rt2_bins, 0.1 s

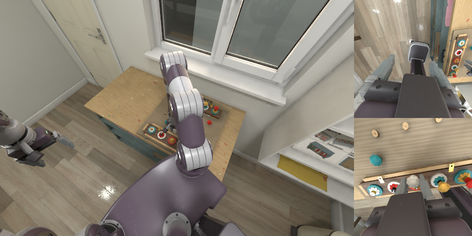R 302 -318 107, 0 -1 -100, -95 -31 0, 34. L 415 177 412, 0 0 -100, 0 -100 0, 94. Base. Head -43 57. Camera -7 -48 902, 40 -37 -84, -68 -73 0

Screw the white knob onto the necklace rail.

0 128 128 128 128 128 128 184 128 128 128 128 128 128 0 128 128 128 128 128
